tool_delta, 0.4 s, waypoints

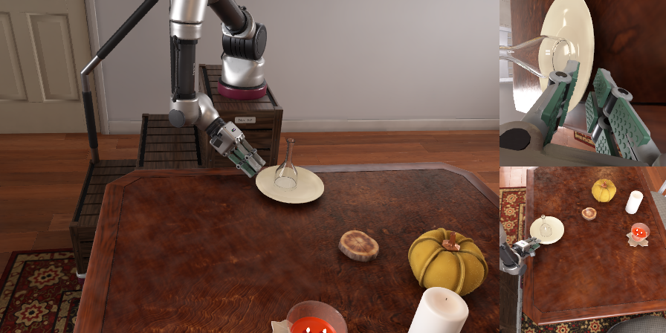R 57 656 1089, 74 55 -37, -49 83 25, 20. Camera 695, 3 52 86, 100 -7 0

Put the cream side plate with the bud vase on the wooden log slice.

R500502501500500500500
